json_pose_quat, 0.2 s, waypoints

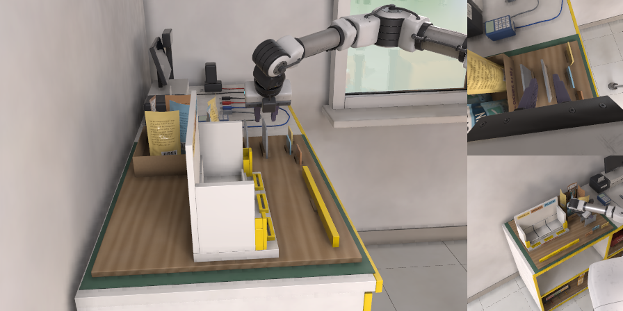R 843 15 118, 22 -55 -81, -92 -39 1, 31. Base. Camera 499 1170 527, 32 -86 -40, -94 -34 -3
{"arm": {"position": [0.843, 0.015, 0.118], "rotation": [0.176, 0.792, -0.525, 0.257], "gripper": 0.031}, "base": [0.000, 0.000, 0.000]}

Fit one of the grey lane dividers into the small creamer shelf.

{"arm": {"position": [0.845, 0.013, 0.107], "gripper": 0.028}}
